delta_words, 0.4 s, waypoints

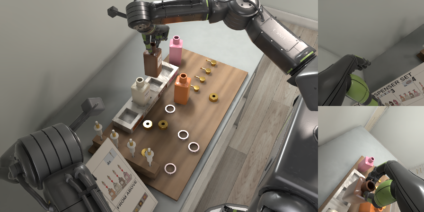R -27 678 814, 1 100 0, 43 0 90, 20, tips 15 29 124, 24 66 126, 7 64 125, -10 43 56, -22 42 50. L -217 510 242, 0 100 0, 86 0 -51, 96, tips 15 12 123, 21 -106 124, 4 -106 125, -13 -107 122, -28 -104 102. Base. Camera 920, -1 78 63, 100 1 0

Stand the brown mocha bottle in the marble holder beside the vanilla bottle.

R left 2 down 53 away 1 cw 8 close 15t502516495i498489497m500495498r500499500l500500500 L right 1 up 1 away 1t500500500 B500500500
